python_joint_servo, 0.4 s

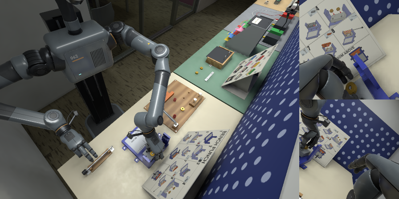R joints -18 89 -23 136 -27 -36 103, 480 -244 139, 49 8 -87, 86 13 50, 96, tips 17 -13 122, 29 106 123, 6 107 125, -13 40 67. L joints 83 35 -90 70 -121 52 -105, 666 7 63, 1 -9 -100, -99 -10 0, 34, tips 17 -22 123, 26 -73 125, 6 -74 124, -13 -41 63. Torso joints 672. Base. Camera 822 -182 874, -44 40 -80, 64 77 4
right.servo_j([-0.309, 1.546, -0.407, 2.376, -0.479, -0.630, 1.799])
right.gripper.move(0.096)
right.move_thumb(0.017, -0.013, 0.122)
right.move_index(0.029, 0.106, 0.123)
right.move_middle(0.006, 0.107, 0.125)
right.move_ring(-0.013, 0.040, 0.067)
left.servo_j([1.452, 0.613, -1.570, 1.228, -2.107, 0.909, -1.824])
left.gripper.move(0.034)
left.move_thumb(0.017, -0.022, 0.123)
left.move_index(0.026, -0.073, 0.125)
left.move_middle(0.006, -0.074, 0.124)
left.move_ring(-0.013, -0.041, 0.063)
torso.move(0.672)
base.move(0.000, 0.000, 0.000)

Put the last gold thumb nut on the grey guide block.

right.servo_j([-0.308, 1.547, -0.408, 2.378, -0.478, -0.632, 1.798])
right.move_index(0.029, 0.106, 0.124)
left.servo_j([1.518, 0.727, -1.546, 1.348, -2.047, 0.980, -1.849])
left.gripper.move(0.037)
left.move_thumb(0.016, -0.019, 0.123)
left.move_index(0.025, -0.073, 0.125)
left.move_middle(0.006, -0.073, 0.125)
left.move_ring(-0.013, -0.041, 0.066)
